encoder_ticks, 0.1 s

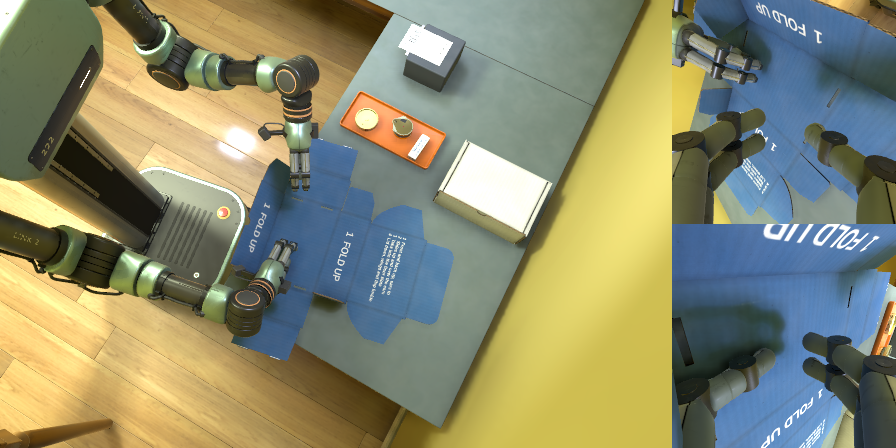R joints 16 -4 77 39 -90 -92, 514 -53 25, 3 68 -73, -7 73 68, 22, tips 0 -16 142, 12 23 147, -12 23 147. L joints 9 1 106 38 -99 -54, 493 104 119, 19 -59 -78, -36 70 -62, 32, tips 0 26 146, 12 -23 147, -12 -23 146. Torso joints 759. Base. Camera 713 -255 1198, -10 26 -96, 94 34 -1
2234,2008,2919,2497,1027,1005,22,0,-16,142,12,23,147,-12,23,147,2146,2062,3258,2480,925,1439,32,0,26,146,12,-23,147,-12,-23,146,759,0,0,2048

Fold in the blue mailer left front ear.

2233,2006,2905,2498,1035,999,40,0,-35,147,12,23,147,-12,23,147,2025,2095,3397,2482,954,1607,30,0,24,145,12,-23,146,-12,-23,146,759,0,0,2048
